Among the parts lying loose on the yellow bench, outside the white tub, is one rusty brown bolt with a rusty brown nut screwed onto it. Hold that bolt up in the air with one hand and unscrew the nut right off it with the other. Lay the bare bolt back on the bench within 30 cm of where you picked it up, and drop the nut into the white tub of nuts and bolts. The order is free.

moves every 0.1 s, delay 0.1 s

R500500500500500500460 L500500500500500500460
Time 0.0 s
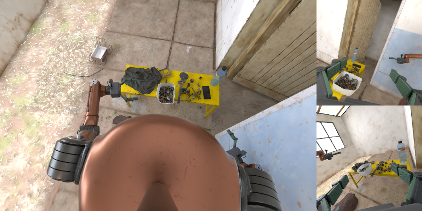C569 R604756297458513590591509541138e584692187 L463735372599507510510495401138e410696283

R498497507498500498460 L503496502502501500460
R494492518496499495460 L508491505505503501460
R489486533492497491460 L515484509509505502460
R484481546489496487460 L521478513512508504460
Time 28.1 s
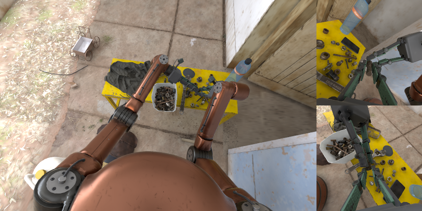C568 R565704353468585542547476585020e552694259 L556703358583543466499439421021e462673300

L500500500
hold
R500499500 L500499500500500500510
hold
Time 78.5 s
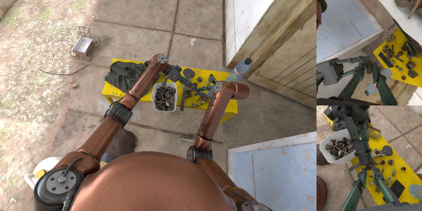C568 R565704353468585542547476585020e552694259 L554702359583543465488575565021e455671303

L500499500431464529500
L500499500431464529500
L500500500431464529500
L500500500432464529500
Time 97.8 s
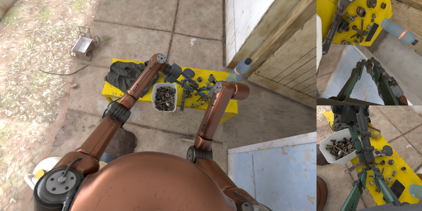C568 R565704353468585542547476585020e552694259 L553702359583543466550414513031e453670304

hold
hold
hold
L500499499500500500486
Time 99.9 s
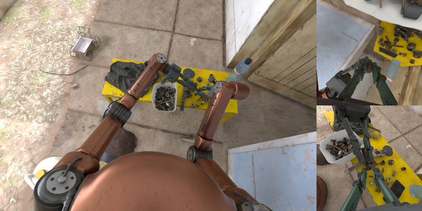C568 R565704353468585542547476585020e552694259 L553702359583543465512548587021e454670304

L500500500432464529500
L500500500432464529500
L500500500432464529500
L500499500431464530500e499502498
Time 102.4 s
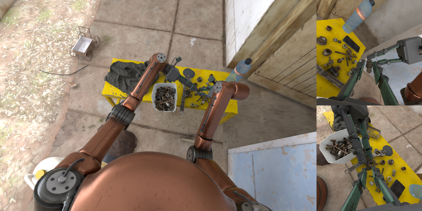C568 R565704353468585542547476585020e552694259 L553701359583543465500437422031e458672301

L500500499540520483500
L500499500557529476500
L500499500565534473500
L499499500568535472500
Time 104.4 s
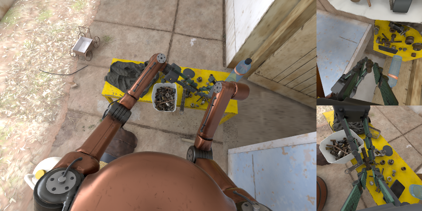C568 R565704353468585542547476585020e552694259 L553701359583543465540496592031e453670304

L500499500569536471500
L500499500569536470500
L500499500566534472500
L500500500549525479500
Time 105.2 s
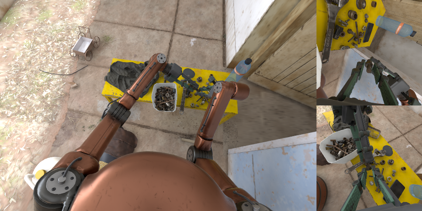C568 R565704353468585542547476585020e552694259 L553701359583544466548413507031e453670304

hold
L499499499500500500486
hold
hold
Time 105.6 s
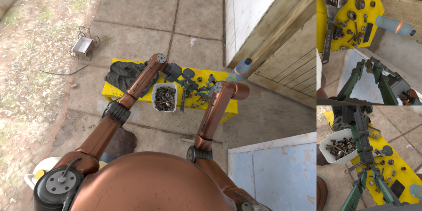C568 R565704353468585542547476585020e552694259 L553701359583544466548413506025e453670304

L500500500
hold
hold
L500500500497498501500
L500499500480489508500
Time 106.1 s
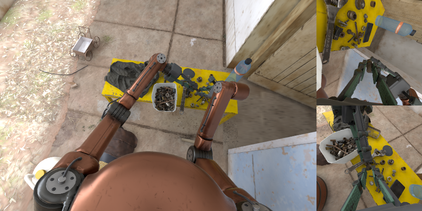C568 R565704353468585542547476585020e552694259 L553701359583543466548413506021e453670304

L500499500460479517500e499498501
L500499500443471524500
L500499500435466527500
L500500500433465529500
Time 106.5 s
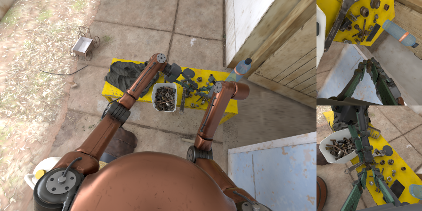C568 R565704353468585542547476585020e552694259 L553701359583543465555432548021e453670305

L500500500432464529500
L500499500432464529500
L500499500432464529500
L500499500432464529500
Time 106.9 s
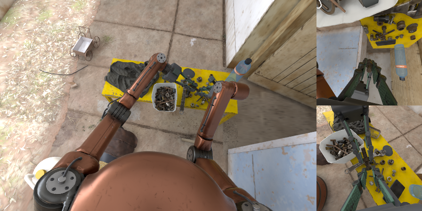C568 R565704353468585542547476585020e552694259 L553701359583543465538501592021e453670304

L500499500431464529500
L500500500431464529500
L500500500431464529500
L500500499431464529500
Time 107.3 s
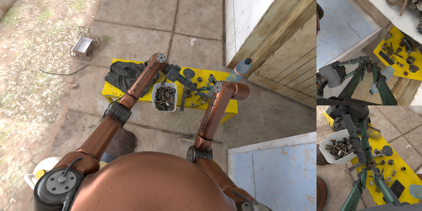C568 R565704353468585542547476585020e552694259 L553701359583543465494570572021e454671304

L500500500432464529500
L500499500432464530500
L500499500432464530500e499502498
L500499500431464530500
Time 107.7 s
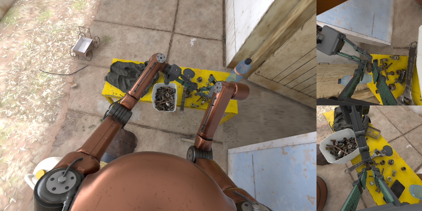C568 R565704353468585542547476585020e552694259 L553701359583543465454589500021e455671303

L500500500431463529500
L500500500431463529500
L500500500432463529500
L500499500432464529500
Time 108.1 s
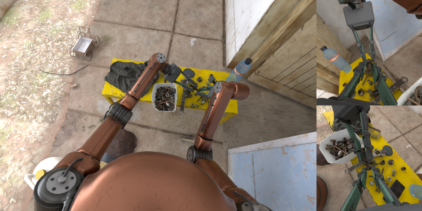C568 R565704353468585542547476585020e552694259 L553701359583543466447544428021e455672303

L500499500432464529500
L500499500431464529500
L500499500435465528500
L500500500451474521500
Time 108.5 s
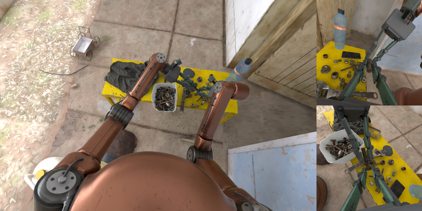C568 R565704353468585542547476585020e552694259 L553701359583543465478469408021e457672302

hold
hold
hold
hold
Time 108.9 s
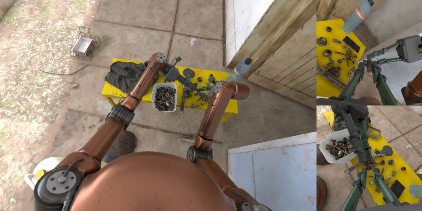C568 R565704353468585542547476585020e552694259 L553701359583543465500438422021e458672302

hold
L500499500500499500510
hold
hold
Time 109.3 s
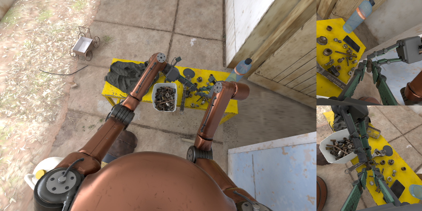C568 R565704353468585542547476585020e552694259 L553701359583543466500437422025e458672302

hold
L500500499504502499500
L500500499520511492500
L500500499540521483500
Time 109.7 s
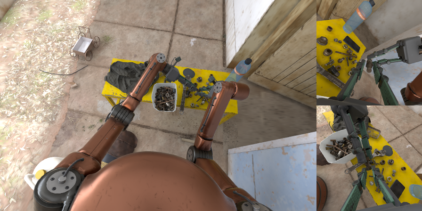C568 R565704353468585542547476585020e552694259 L553701359583544466498441419031e458672301

L500499500556529476500
L500499500565533472500
L500499500568535471500
L500500500569536471500
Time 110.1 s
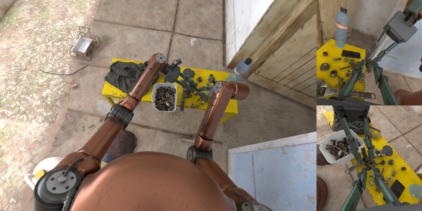C568 R565704353468585542547476585020e552694259 L553701359584543466461503408031e456672302

L500500500569536471500
L500499500569536471500
L500499499568536471500
L500499500569536471500
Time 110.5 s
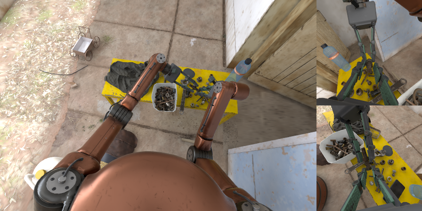C568 R565704353468585542547476585020e552694259 L553701359584543466445571455031e455672303

L500500500569535471500
L500500500569535471500
L499500499569536471500
L499499499569536471500
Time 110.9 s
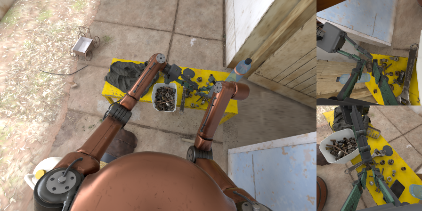C568 R565704353468585542547476585020e552694259 L553701359584543466469588534031e454671303

L500499500569536471500
L500499500568536471500
L500499500568536471500
L500500499569536471500
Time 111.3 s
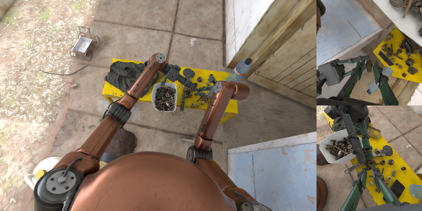C568 R565704353468585542547476585020e552694259 L553701359583543465515543589031e454671304

L500500499569536471500
L500500500569535471500
L500499500569535471500
L500499500569535471500
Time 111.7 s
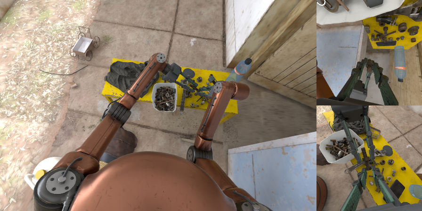C568 R565704353468585542547476585020e552694259 L553701359583543465550467580031e453670304

L500499500569536471500
L500500500566534472500
L500500500549525479500
L499500500529515488500
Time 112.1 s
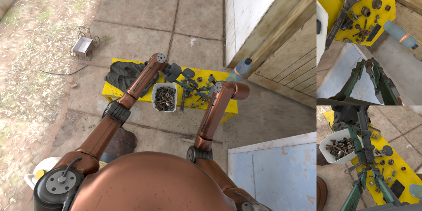C568 R565704353468585542547476585020e552694259 L553701359583543466551416518031e453670304

hold
hold
L500499499
hold
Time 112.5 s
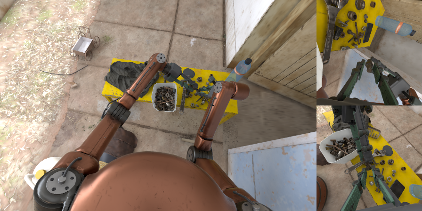C568 R565704353468585542547476585020e552694259 L553701359583544466548413506031e452670304

hold
L500500500500500500486
L500500500
hold
hold
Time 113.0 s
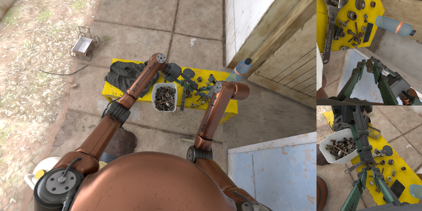C568 R565704353468585542547476585020e552694259 L553701359583544466548413506022e453670304

hold
hold
L500499500497498501500
L500499500480489508500
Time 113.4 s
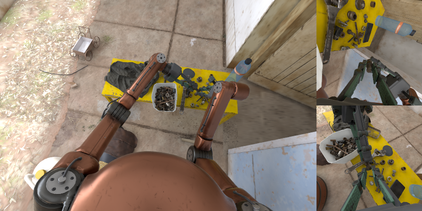C568 R565704353468585542547476585020e552694259 L553701359583544466548413506021e453670304

L500499500460479517500e498498501
L500499500443471524500
L500499500435466527500
L500499500433465528500
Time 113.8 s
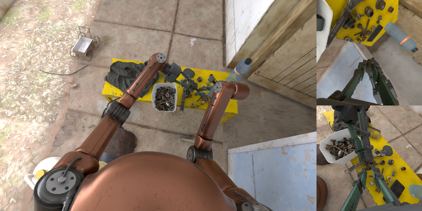C568 R565704353468585542547476585020e552694259 L553701360583543465556439556021e452670305

L500499500432464529500
L500499500432464529500
L500499500431464529500
L500499500431464529500
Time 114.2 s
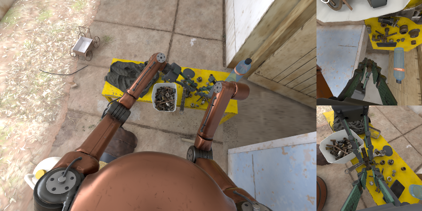C568 R565704353468585542547476585020e552694259 L553701360583543465534511594021e453670305

L500499500431464529500
L500499500432464529500
L500500500432464529500
L500500500432464529500
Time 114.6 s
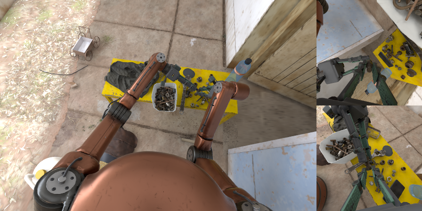C568 R565704353468585542547476585020e552694259 L553701360583543465488575565021e454670304

L500500500431463529500
L500499500431463530500
L500499500431464530500
L500499500432464529500
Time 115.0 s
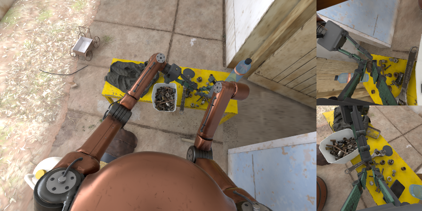C568 R565704353468585542547476585020e552694259 L552701359583543466451586489021e455671303

L500500500432464529500e501501499
L500500500432464529500
L500500500431464529500
L500500500431463529500
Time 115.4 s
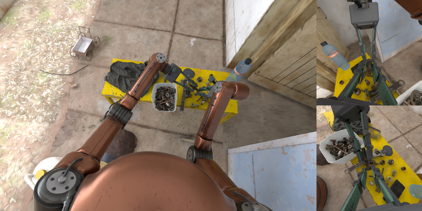C568 R565704353468585542547476585020e552694259 L552701360583543465449536422021e455671303

L500499500431463529500
L500499500432463530500
L500500500435466528500
L500500500452475521500
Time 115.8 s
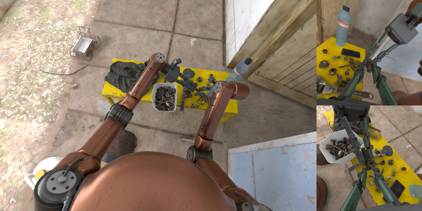C568 R565704353468585542547476585020e552694259 L552701360583543466484460410021e457672302

L500500500471485512500
hold
L500500500496497502500
hold
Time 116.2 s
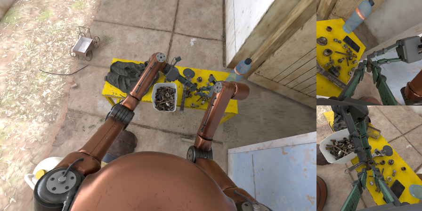C568 R565704353468585542547476585020e552694259 L552701360583543465500438422021e458672302

hold
hold
L500499500501500500510
hold
hold
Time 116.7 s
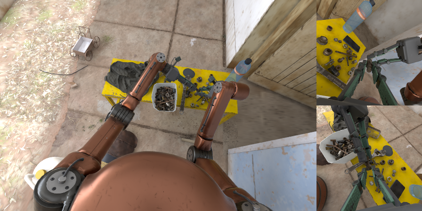C568 R565704353468585542547476585020e552694259 L552701360583543465500437422024e457672302

hold
L500500499503501499500
L500500499520510492500
L500500499540520483500
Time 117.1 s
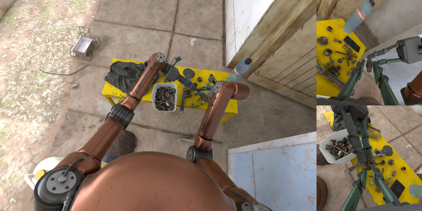C568 R565704353468585542547476585020e552694259 L552701360583544466500439421031e457672302

L500499500556529476500
L500499500565534472500
L500499500567535471500
L500499500569536471500
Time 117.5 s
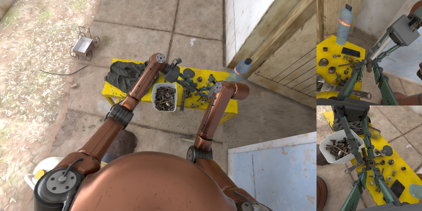C568 R565704353468585542547476585020e552694259 L552701360584543466466493406031e456672302

L500499500569536471500
L500499499569536471500
L500500499569536471500
L499500500569536471500
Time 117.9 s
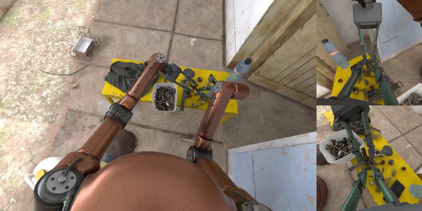C568 R565704353468585542547476585020e552694259 L553701360584543466445564447031e455672303

L499500500569536471500
L499499500569536471500
L500499500568535471500
L500500500568535471500
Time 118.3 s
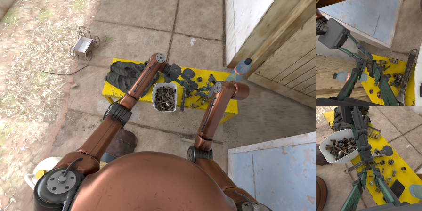C568 R565704353468585542547476585020e552694259 L552701360583543466464590525031e454671303

L500500500568536471500
L500500499569536471500
L500499499569536471500
L500499499569536471500
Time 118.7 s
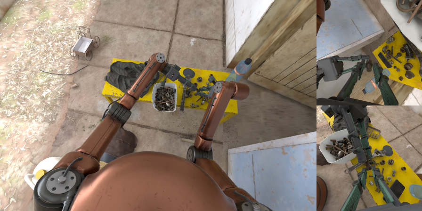C568 R565704353468585542547476585020e552694259 L552701360583543465509552585031e453671304

L500499500569536471500
L500499500569536471500
L500500500569535471500
L500500500569535471500
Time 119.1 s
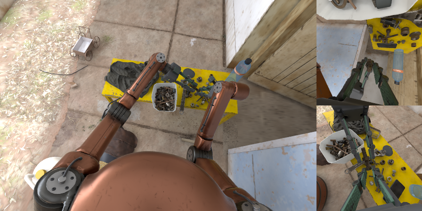C568 R565704353468585542547476585020e552694259 L552701360583543465548477585031e453670304

L500500500569535471500
L500499500566534472500
L499499500549526479500
hold
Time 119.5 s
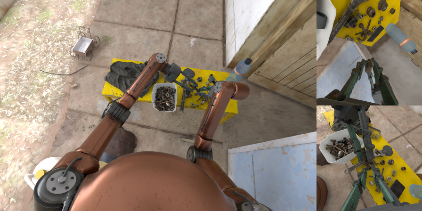C568 R565704353468585542547476585020e552694259 L552701360583543466553419525031e452670304

hold
hold
hold
hold
